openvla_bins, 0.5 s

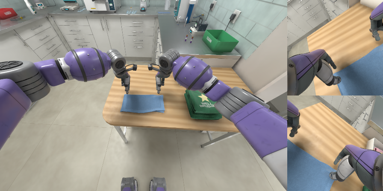R 91 -36 601, -3 88 47, 0 -47 88, 16, tips 15 25 124, 15 69 126, 6 44 74, -10 40 66. L -100 -34 602, 3 88 47, 0 47 -88, 16, tips 15 -25 125, 15 -69 125, 6 -43 74, -10 -40 66. Base. Head 0 52. Camera 1311, 0 -62 -78

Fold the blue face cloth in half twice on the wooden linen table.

128 116 111 154 128 128 48 128 127 128 128 129 128 128 128 128 128 128 128 128 116 112 155 128 128 48 128 128 128 128 126 128 128 128 128 128 128 128 128 128 128 128 128
